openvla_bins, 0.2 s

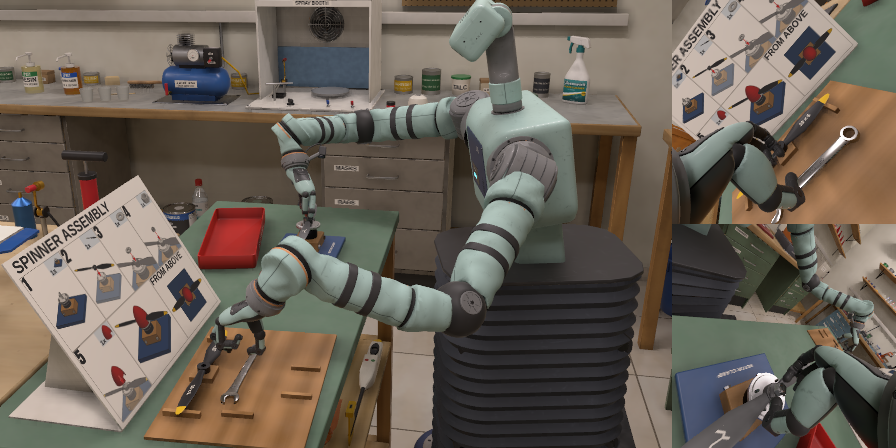R -67 -16 1673, 1 93 37, 27 36 -89, 14, tips 14 20 91, 14 56 92, 5 36 56. L -160 216 1196, 0 93 37, 98 7 -18, 14, tips 14 -20 91, 14 -58 91, 5 -37 62. Base. Camera 683, -1 -93 -36

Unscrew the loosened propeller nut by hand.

127 128 129 129 204 158 41 128 129 128 128 128 128 128 128 130 128 128 128 128 128 128 47 128 128 128 128 128 128 128 128 128 128 128 128
